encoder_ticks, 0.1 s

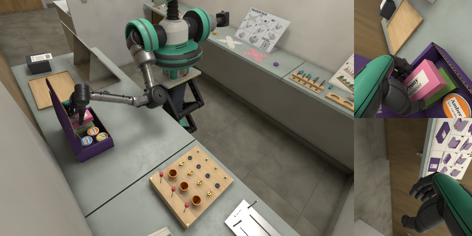R joints 16 89 -30 134 94 -21 -96, 437 -189 908, 80 12 -59, -25 95 -16, 44, tips 15 17 124, 21 76 125, 4 76 126, -13 77 121, -28 79 109. L joints -43 7 102 110 87 -94 -75, -29 615 913, -3 25 -97, -100 5 4, 52, tips 15 -14 124, 21 -81 125, 4 -80 125, -12 -80 122, -28 -75 109. Torso joints 238. Base. Camera -715 704 1574, 45 -51 -73, -66 -74 11
2228,3066,1712,3568,3113,1810,952,44,15,17,124,21,76,125,4,76,126,-13,77,121,-28,79,109,1556,2131,3213,3295,3038,976,1192,52,15,-14,124,21,-81,125,4,-80,125,-12,-80,122,-28,-75,109,238,0,0,2048

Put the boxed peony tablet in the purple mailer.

2228,3066,1712,3568,3115,1811,950,44,15,16,124,21,75,125,4,76,125,-13,77,122,-28,79,109,1571,2118,3186,3275,3015,999,1158,37,16,-53,113,21,-59,122,5,-67,122,-12,-75,121,-28,-75,109,238,0,0,2048
